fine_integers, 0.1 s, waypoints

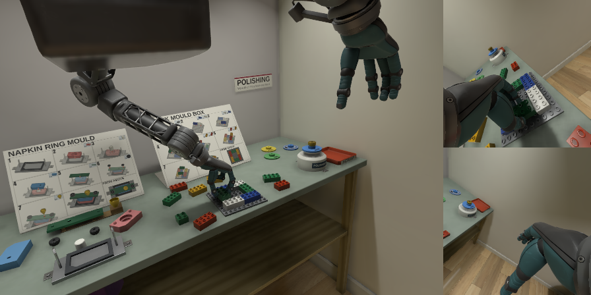R 389 -113 354, 0 0 -100, 100 0 0, 96, tips 15 -12 123, 21 106 124, 4 106 125, -13 107 122. L 255 245 42, 0 1 -100, -100 5 0, 27, tips 15 -24 124, 24 -66 125, 6 -66 125, -11 -43 55. Base. Camera -63 -375 430, 45 84 -32, 86 -50 -9
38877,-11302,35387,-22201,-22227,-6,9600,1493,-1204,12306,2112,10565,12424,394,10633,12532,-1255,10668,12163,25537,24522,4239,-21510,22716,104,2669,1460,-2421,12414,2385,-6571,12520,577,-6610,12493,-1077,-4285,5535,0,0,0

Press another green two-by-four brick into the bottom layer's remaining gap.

38814,-11225,35387,-22203,-22226,-3,9600,1492,-1201,12307,2112,10562,12425,393,10631,12533,-1256,10666,12164,25486,24461,3815,-21575,22800,11,1281,1684,-4024,12028,2273,-5719,12292,624,-5895,12229,-1080,-4288,5527,70,3,0
